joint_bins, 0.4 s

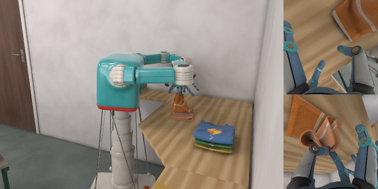R joints 92 33 -72 111 82 -71 31, 389 34 141, 14 34 -93, 35 86 37, 0, tips 0 -8 121, 75 0 122, 0 4 119, -84 0 118. L joints 75 64 -64 111 -81 79 -35, 431 192 119, -3 -25 -97, -13 -96 26, 44, tips 0 29 123, 96 0 109, 0 -28 123, -92 0 112. Torso joints 367. Base. Camera 240 -1456 564, -7 96 -28, 100 7 0

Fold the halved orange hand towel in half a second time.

122 141 128 145 119 131 137 0 128 128 128 128 128 128 128 128 128 128 128 128 128 128 128 128 128 128 128 90 128 128 128 128 128 128 128 128 128 128 128 128 128 128 128 128
